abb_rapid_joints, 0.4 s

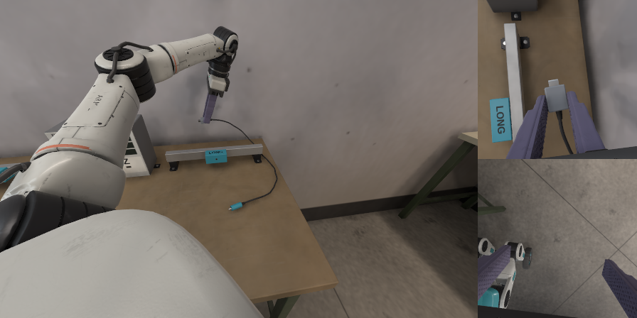R joints 150 0 127 44 26 115 142, 428 -411 415, 0 0 -100, 0 -100 0, 128. L joints 123 56 -120 53 -94 107 -41, 456 616 170, -18 29 -94, 51 84 16, 28. Torso joints 292. Base. Head 48 36. Camera 129 65 427, 54 60 -59, 74 -67 0
T_ROB_R: MoveAbsJ [150.4,-0.3,126.5,44.1,26.2,114.9,142.2], vmax, fine, tool0;
T_ROB_R: g_MoveTo 128.0;
T_ROB_L: MoveAbsJ [122.9,56.1,-119.9,53.2,-93.7,107.4,-40.8], vmax, fine, tool0;
T_ROB_L: g_MoveTo 27.9;
Set_torso [292.5];
Set_base [0.0,0.0,0.0];
Set_head [48.0,36.1];

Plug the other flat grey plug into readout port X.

T_ROB_R: MoveAbsJ [150.4,-0.3,126.5,43.8,26.2,115.1,142.3], vmax, fine, tool0;
T_ROB_L: MoveAbsJ [134.0,55.6,-119.6,66.5,-91.1,114.2,-45.0], vmax, fine, tool0;
T_ROB_L: g_MoveTo 0.0;
Set_torso [291.6];
